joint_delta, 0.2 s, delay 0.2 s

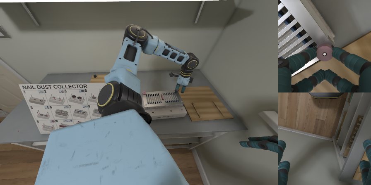R joints 108 22 -87 99 108 -97 -11, 411 -21 274, 0 0 -100, 0 100 0, 112, tips 19 -66 131, 19 66 131, -19 66 131, -19 -66 131. L joints -52 113 33 95 106 -64 -121, 477 402 100, 6 -7 -100, 75 66 0, 17, tips 20 16 130, 19 -17 131, -19 -4 126, -19 6 126. Torso joints 700. Base. Head 72 49. Camera 78 76 577, 20 63 -75, 95 -30 0

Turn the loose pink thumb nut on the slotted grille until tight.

R500500500500500500500500 L492496512502504486306485t499474487i500539475m500524484r500476484 B500500500
